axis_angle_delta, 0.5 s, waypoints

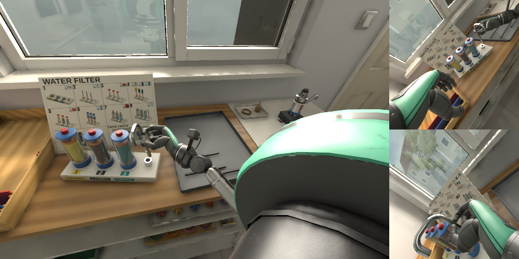R 484 -230 175, 68 73 -1, 73 -68 1, 0, tips 18 35 106, 18 56 108, 6 45 63, -10 42 56, -22 42 51. L 496 155 261, -1 0 -100, -58 81 0, 50, tips 15 -14 124, 21 -79 125, 4 -79 125, -12 -80 122, -27 -82 109. Base. Head -45 37. Camera 93 -62 540, 52 -57 -64, -71 -70 5

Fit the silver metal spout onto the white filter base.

right position: 0.0 0.1 -0.8; rotation: 0.90 0.37 -0.25 1.2; thumb: 0.2 1.6 -1.0; index: 0.4 -1.6 -1.2; middle: 0.0 0.0 0.0; ring: 0.0 0.1 0.0; little: 0.0 0.0 0.0
left position: 0.0 0.0 0.1; gripper: 5.0; thumb: 0.0 0.0 0.0; index: 0.0 0.0 0.0; middle: 0.0 -0.1 0.0; little: 0.0 -0.1 0.0
base: 0.0 0.0 0.0
